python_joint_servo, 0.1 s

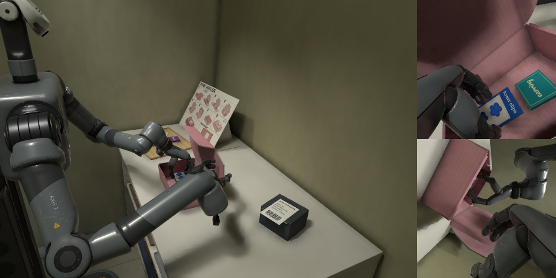R joints 3 40 4 109 111 -60 -148, 580 -206 165, 87 47 -15, -48 88 -2, 50, tips 17 13 124, 27 80 125, 6 80 124, -16 80 121. L joints 28 25 -56 112 4 -87 65, 514 6 53, 0 0 -100, -100 3 0, 46, tips 16 -13 123, 26 -75 125, 6 -76 125, -15 -76 121. Torso joints 631. Base. Camera 180 -947 681, 39 82 -42, 91 -42 3
right.servo_j([0.050, 0.697, 0.064, 1.900, 1.941, -1.056, -2.590])
right.gripper.move(0.050)
right.move_thumb(0.017, 0.013, 0.124)
right.move_index(0.027, 0.080, 0.125)
right.move_middle(0.006, 0.080, 0.124)
right.move_ring(-0.016, 0.080, 0.121)
left.servo_j([0.487, 0.443, -0.976, 1.951, 0.068, -1.518, 1.141])
left.gripper.move(0.046)
left.move_thumb(0.016, -0.013, 0.123)
left.move_index(0.026, -0.075, 0.125)
left.move_middle(0.006, -0.076, 0.125)
left.move_ring(-0.015, -0.076, 0.121)
torso.move(0.631)
base.move(0.000, 0.000, 0.000)

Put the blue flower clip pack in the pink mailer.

right.servo_j([0.050, 0.697, 0.065, 1.899, 1.942, -1.057, -2.591])
right.move_index(0.027, 0.079, 0.125)
right.move_middle(0.006, 0.080, 0.125)
left.servo_j([0.458, 0.443, -1.001, 1.880, 0.031, -1.426, 1.159])
left.gripper.move(0.032)
left.move_thumb(0.017, -0.030, 0.121)
left.move_index(0.025, -0.066, 0.123)
left.move_middle(0.006, -0.070, 0.123)
left.move_ring(-0.015, -0.074, 0.121)
